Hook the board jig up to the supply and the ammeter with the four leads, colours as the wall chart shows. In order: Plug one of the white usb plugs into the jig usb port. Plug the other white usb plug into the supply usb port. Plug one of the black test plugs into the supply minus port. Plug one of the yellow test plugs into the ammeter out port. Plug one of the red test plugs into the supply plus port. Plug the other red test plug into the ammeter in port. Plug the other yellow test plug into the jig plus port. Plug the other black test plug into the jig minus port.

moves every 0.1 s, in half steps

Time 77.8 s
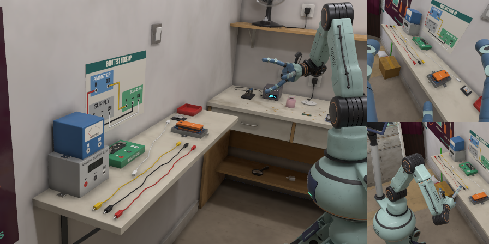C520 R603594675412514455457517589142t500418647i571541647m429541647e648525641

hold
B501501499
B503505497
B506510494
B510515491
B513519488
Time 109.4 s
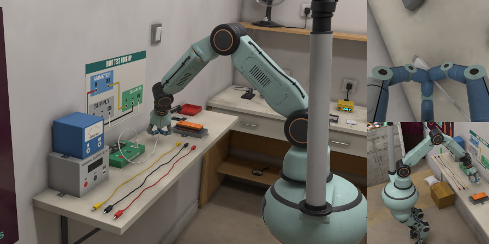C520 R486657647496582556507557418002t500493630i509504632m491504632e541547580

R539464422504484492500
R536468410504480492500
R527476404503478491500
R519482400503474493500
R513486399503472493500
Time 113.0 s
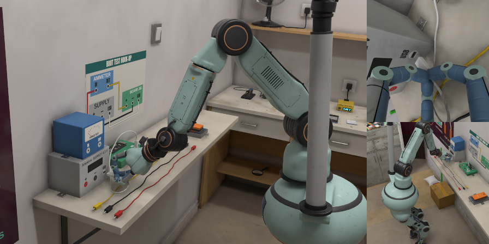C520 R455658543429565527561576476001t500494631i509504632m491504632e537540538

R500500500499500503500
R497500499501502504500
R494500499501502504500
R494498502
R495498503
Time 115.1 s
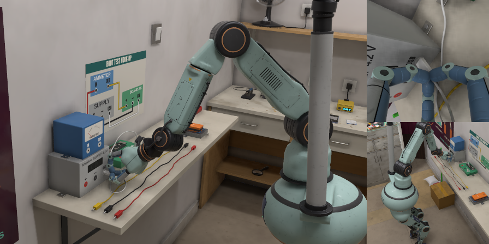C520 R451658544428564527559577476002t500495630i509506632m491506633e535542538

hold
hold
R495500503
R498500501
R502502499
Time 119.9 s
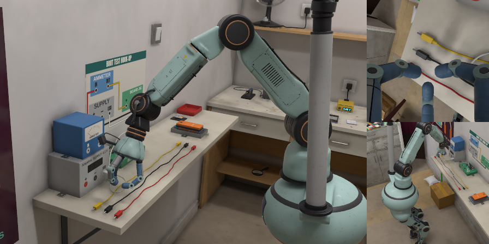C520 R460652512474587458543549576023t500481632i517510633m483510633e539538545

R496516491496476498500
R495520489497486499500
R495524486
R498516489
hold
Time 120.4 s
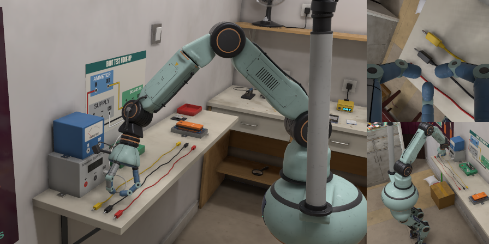C520 R459657509480587454534550580023t500481632i517510633m483510633e534543544

hold
hold
hold
R493510490
R488520482
R489528481499502498500
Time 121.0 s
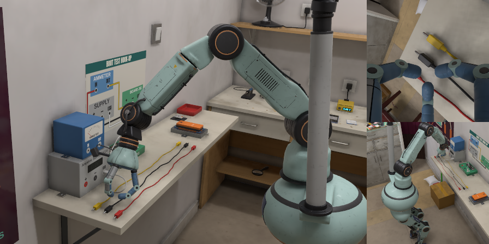C520 R458659507480587454534550580023t500481632i517510633m483510633e532545543

R493530486
R495526493
R498522497
R499516498
R502512499
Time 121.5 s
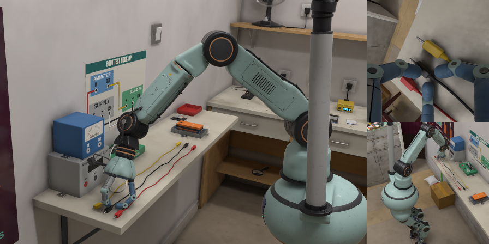C520 R457666505480587454535550579022t500481632i517509632m483510633e529550542

R502510499
Ri500501501
Rm501501500
Ri499502501
hold
R501510497
R501512497
Ri499503502
hold
Rm501503501
Ri500504502
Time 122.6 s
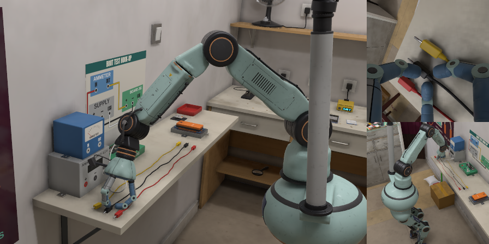C520 R457666506479587455535550580021t500481633i516508632m484508632e529550542

Rt500505500i496501501m504500501
R499514496i496499501m504499501
Rt500505500m504498501
R502518496t500504500i495499500m504498500
Ri495499500m504498500
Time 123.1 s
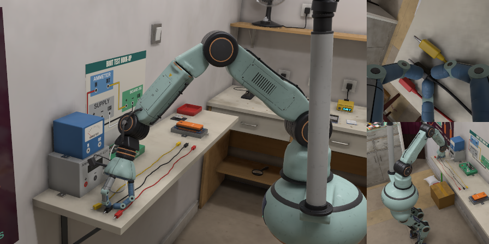C520 R456666506479587454534550579013t500484632i513506633m489507633e529550542

Ri495499500m502499500
Ri495499500m500500499
Ri495499500
Rt500499501i495499500
Rt500501500i497500498m503498499
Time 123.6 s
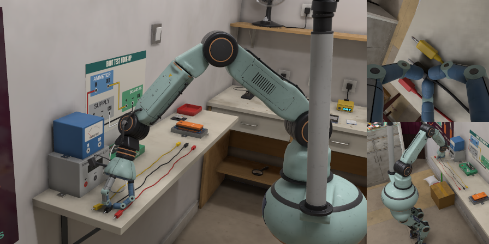C520 R456666506479586454534550579010t500484631i510503633m489506632e529550542

R502518496t500502499i495499496m505497497
hold
hold
R501512494t500504499i494499497m506498497
R501508494
R501500494t500505499i493498496m507497496
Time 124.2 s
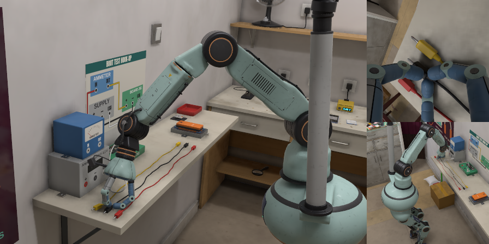C520 R457666506480587454535550579008t500485630i510503632m490505632e529550542

R502494496
R501484497i492498496m507497496
R500480500t500502500m507497496
R500486500t500502500i492498495m507497496
R500494500i492498495
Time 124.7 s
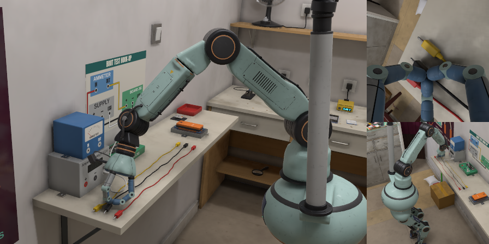C520 R457663505480587454535550579005t500488630i508502632m491504632e530548542

Rt500502500
Rt500503499i491497495m508497496
hold
Ri491497494
Rt500502500m508497495
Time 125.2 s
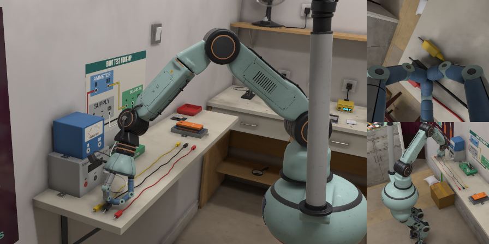C520 R457663505480587454535550579002t500490630i508502633m491503632e530548542

R500498500i490498494
R501482502
R502464506500504500500t500502499i490497494m509497495
R504466509500518500500
R505480511500530500500
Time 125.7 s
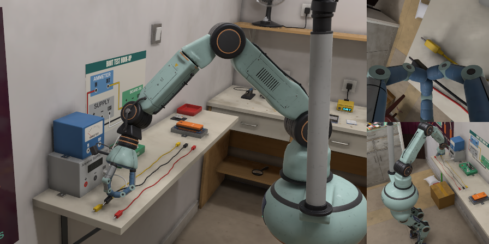C520 R457657506477586455540550577002t500491630i508502633m491503633e534544543

R505488511501536502500
R507492514501538502500
R507494517500536500500
R505496518500538500500
R507500517501538502500
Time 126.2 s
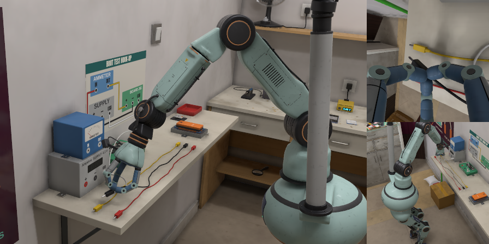C520 R458655512461586467565551556002t500491630i508501634m491503633e540537542

R507500517501536502500
R507500517501536502500
R505502518501536502500
R505504518501536502500
R505504518501536502500
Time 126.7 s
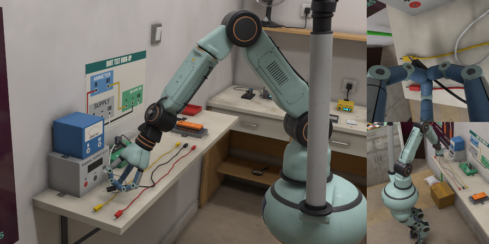C520 R460655517451585482580552530002t500491630i508501634m491503633e543534541

R504504519502536503500
R504506519503536505500
R502506518502538506500t500503499
R500506517502536506500
R498506518502536506500
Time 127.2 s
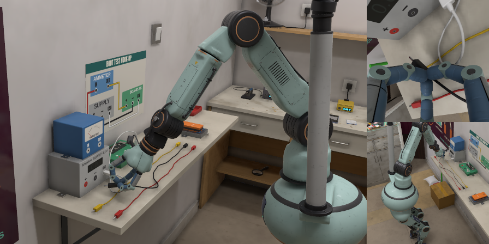C520 R460656523444583502583556502002t500491631i508502634m491503633e544534537

R495506518501536509500i489497493m510497494
R491506516502534511500
R489506515502534511500
R486506512502536511500
R486506512503534512500
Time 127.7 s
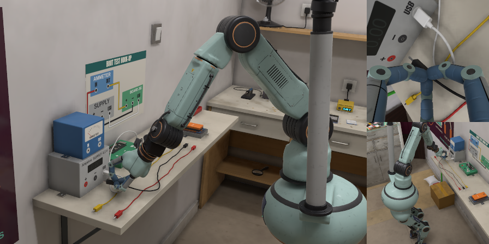C520 R457658528440577522573564476002t500491631i508502634m491503633e540537533

R484504509502528511500m510496493
R484504509501524509500
R480506509502514506500
R478506510
R484504509
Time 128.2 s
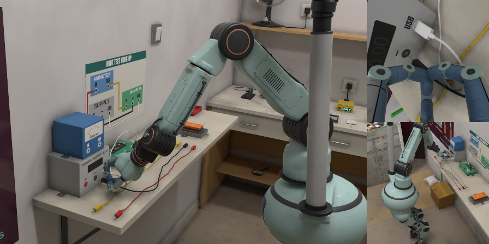C520 R452659531440573532565568466002t500491631i508502634m491503633e536542530

hold
hold
hold
R497498499
R494498502498498497500
R489498502497498495500
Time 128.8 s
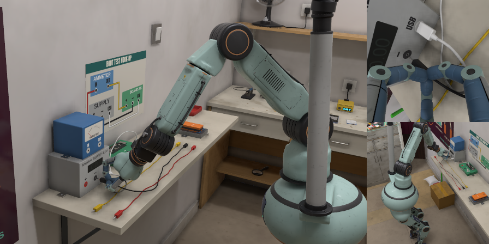C520 R451659531440574531566567467002t500491631i508502634m491503633e536542531

R488498503
R491500504
R491500504
R492500503
hold
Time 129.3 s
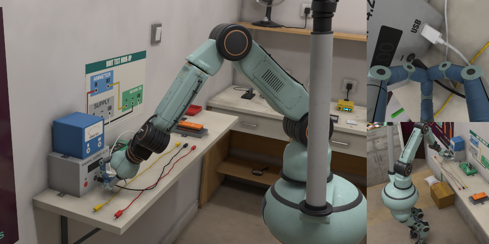C520 R449659532441575530567566466002t500491631i508502634m491503633e535543531

hold
R495500503
R492498503
R489498505
R491498504t500503498
R489498505
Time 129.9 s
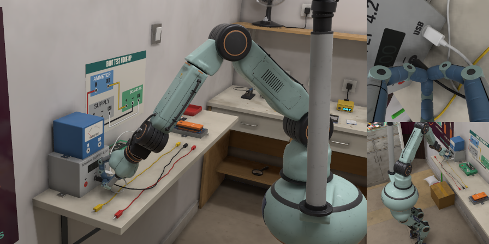C520 R448658532441575530567566466001t500492631i508502634m492503633e535543532

R486500507
R483500507
R483500507
R483502507
hold
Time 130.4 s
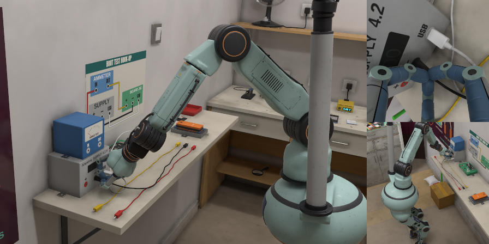C520 R446658533441575530567566466002t500493630i508504634m492505633e534544532

R489500505
hold
hold
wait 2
R498502501500500500500
hold
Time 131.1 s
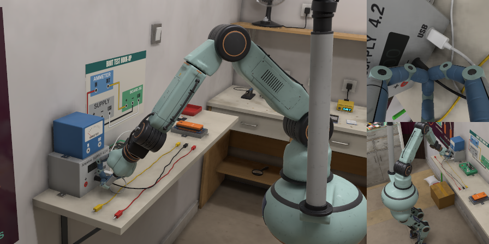C520 R446658533441575530567566466001t500493630i508503634m492505633e534544532

hold
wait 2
R498500501
R502500499
R503500498
R505500497
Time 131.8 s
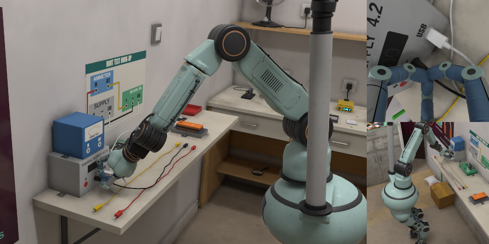C520 R447658533441575530567566466001t500492631i508502634m492504633e535544532

hold
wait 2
Rt500500499i493499494m505499495
Rt500494501i502504497m498503498
Rt500490502i508508498m492507499
Ri509508499m491507500
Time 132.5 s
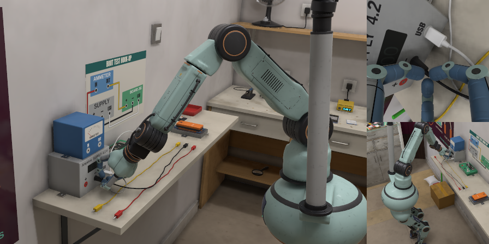C520 R447658532441575530567566466013t500484632i512506632m488507632e535543532

Rm493504501
Ri503502501m497502501
hold
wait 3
R504494499
R511486495
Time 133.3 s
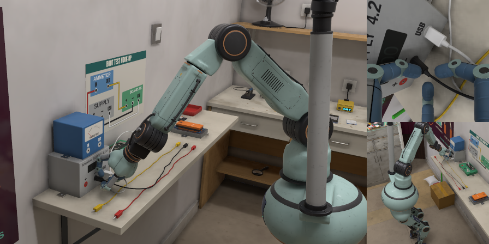C520 R448658532441575530567566466023t500481633i517510633m483510633e535543532

R519474492
R527466489500498500500
R530460484499490498500
R531460481499482496500
R522472483499474496500
